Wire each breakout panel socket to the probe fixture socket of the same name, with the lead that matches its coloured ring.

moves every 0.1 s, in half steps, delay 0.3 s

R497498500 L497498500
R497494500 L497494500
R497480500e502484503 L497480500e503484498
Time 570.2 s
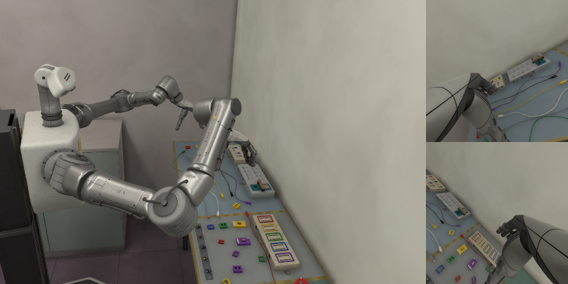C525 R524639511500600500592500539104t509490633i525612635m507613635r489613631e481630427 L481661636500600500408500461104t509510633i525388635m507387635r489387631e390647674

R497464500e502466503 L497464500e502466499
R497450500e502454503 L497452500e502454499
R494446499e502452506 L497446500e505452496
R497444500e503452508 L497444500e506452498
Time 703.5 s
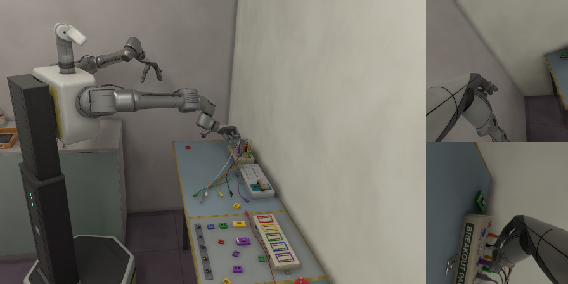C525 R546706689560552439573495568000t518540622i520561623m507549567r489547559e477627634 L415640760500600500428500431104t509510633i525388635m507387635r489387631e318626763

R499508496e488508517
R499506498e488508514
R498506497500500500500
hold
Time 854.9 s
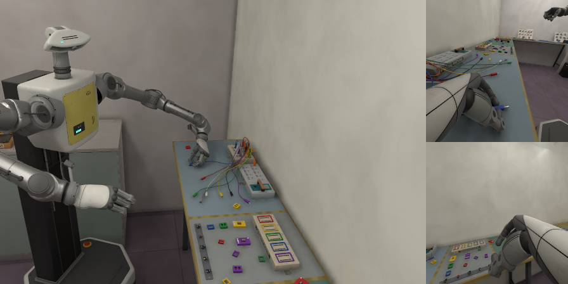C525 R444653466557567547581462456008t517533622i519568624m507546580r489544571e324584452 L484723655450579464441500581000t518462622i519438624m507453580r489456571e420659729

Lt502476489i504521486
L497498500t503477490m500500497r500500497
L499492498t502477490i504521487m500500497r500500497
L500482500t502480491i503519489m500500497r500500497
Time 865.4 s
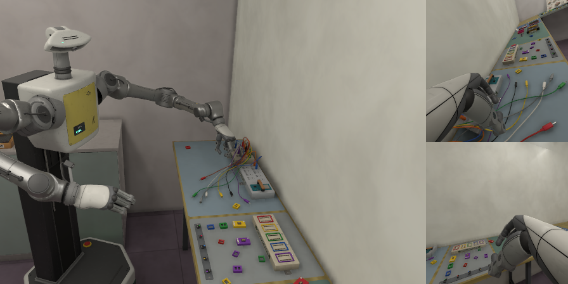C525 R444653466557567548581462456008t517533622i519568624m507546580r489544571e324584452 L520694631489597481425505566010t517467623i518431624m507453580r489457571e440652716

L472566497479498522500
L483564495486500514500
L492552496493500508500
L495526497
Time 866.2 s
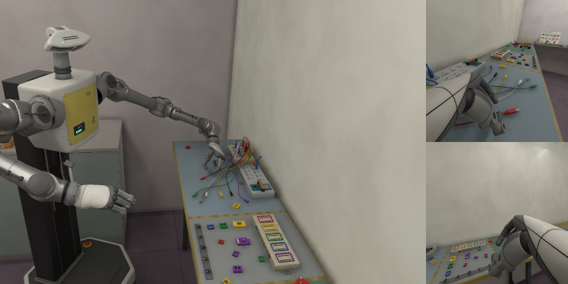C525 R445653466557567547581462456008t517533622i519568624m507546580r489544571e324584452 L506716629460579453424500565010t517467623i518431624m507453580r489457571e432666715

L477512475500498500500
L472518471500496500500
L474522474500496500500
L482520481
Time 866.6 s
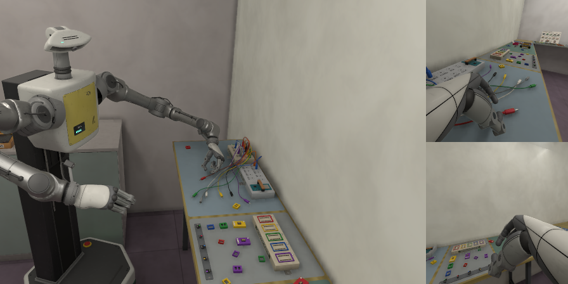C525 R444653466557567547581462456008t517533622i519568624m507546580r489544571e324584452 L504717627460579453424500565010t517467623i518431624m507453580r489457571e432667715

L490518490
L495514497
L497510500
hold
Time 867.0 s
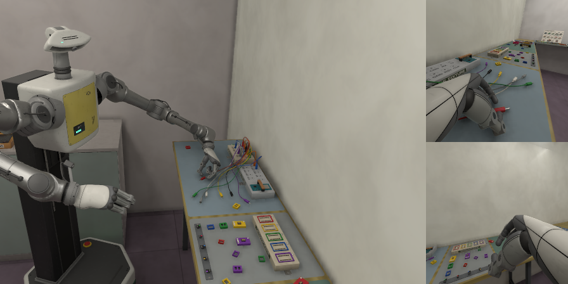C525 R444653466557567547581462456008t517533622i519568624m507546580r489544571e324584452 L500721622461579452422500563010t517467623i518431624m507453580r489457571e430670714

hold
hold
Lt500498500i500502500
Lt501495500i500505500
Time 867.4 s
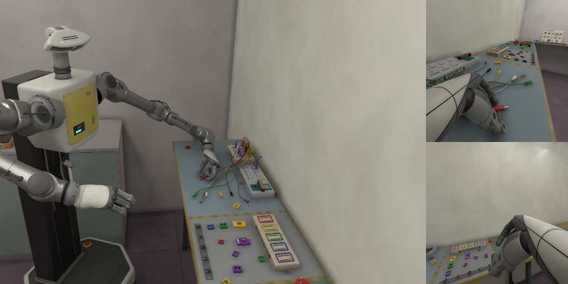C525 R444653466557567547581462456008t517533622i519568624m507546580r489544571e324584452 L500723622461579452422500563010t517467622i518431624m507453580r489457571e430671713

hold
Lt501496500i501505500
L497502502t501496500i501505500
Lt501496500i501505500
Lt501496500i500505500
Lt500496499i500505498m500500499
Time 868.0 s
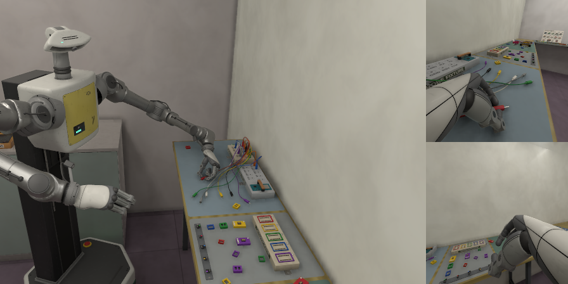C525 R444654466557567547581462456008t517533622i519568624m507546580r489544571e324584452 L500723621461579452422500563003t517463622i519435624m507453580r489457571e430671713

Lt501488495i502513493m500500497r500499497
Lt502479490i504520487m500500496r500500497
Lt502478489i504521486r500500497
L500492503t502477490i504521487m500500497r500500497
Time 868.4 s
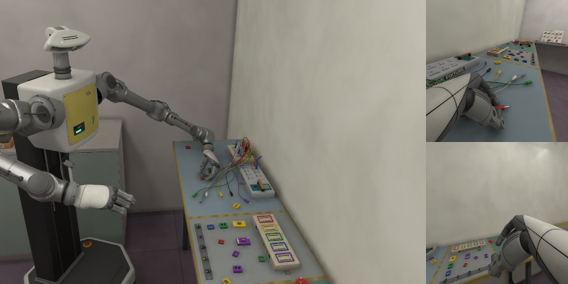C525 R444653466557567547581462456008t517533622i519568624m507546580r489544571e324584452 L500723621461579452422500563000t518461622i519438624m507453580r489457571e430671713

L500484503t502477490m500500497r500500497
L498474501t502482493i503516491m500500497r500500497
L497468500t501488495i502512494m500500497r500499497
L498466501t501490496i502509495m500500497r500499497
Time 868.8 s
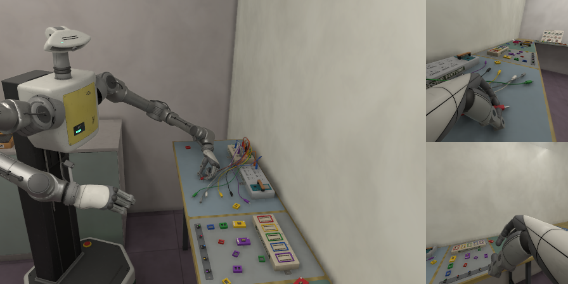C525 R444653466557567547581462456008t517533622i519568624m507546580r489544571e324584452 L500723622461579452422500563000t518460621i520440623m507453576r489457567e430671713

L498470501t501490496m500500497r500499497
L498482501t501490496m500500497
Lt500490496m500499497r500499498
Lt501490496
